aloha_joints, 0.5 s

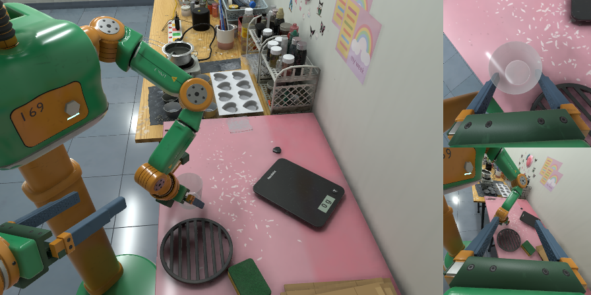R joints 62 48 -42 83 -46 90 -82, 354 -71 1153, -21 91 -36, 91 32 27, 80. L joints 62 24 -119 99 60 -88 10, 243 202 805, -9 50 -86, 98 17 -1, 80. Torso joints 868. Camera 690 -183 1544, -47 56 -68, 77 64 0
[1.088, 0.427, -2.073, 1.721, 1.040, -1.537, 0.167, 1.00, 1.087, 0.832, -0.734, 1.454, -0.808, 1.563, -1.439, 1.00, 0.868]

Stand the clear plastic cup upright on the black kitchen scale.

[1.088, 0.433, -2.074, 1.725, 1.034, -1.530, 0.167, 0.92, 1.087, 0.832, -0.734, 1.453, -0.808, 1.563, -1.440, 1.00, 0.868]
